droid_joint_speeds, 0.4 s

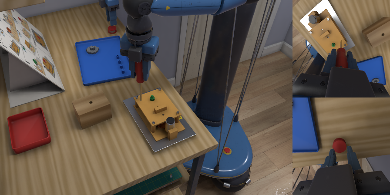R joints 101 -8 102 0 -94 -57, 20 -517 55, 0 0 -100, -69 -72 0, 30. L joints -48 39 61 0 -100 50, 466 -210 187, 0 0 -100, 5 -100 0, 27. Torso joints 841. Base. Camera 1045 14 723, -66 -23 -72, -34 94 0

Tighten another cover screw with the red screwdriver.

[0.00, 0.00, 0.00, 0.00, 0.00, 0.00, 0.68, -0.11, 0.01, -0.02, 0.00, 0.03, 2.14, 1.00, 0.000, 0.000, 0.000, 0.000]
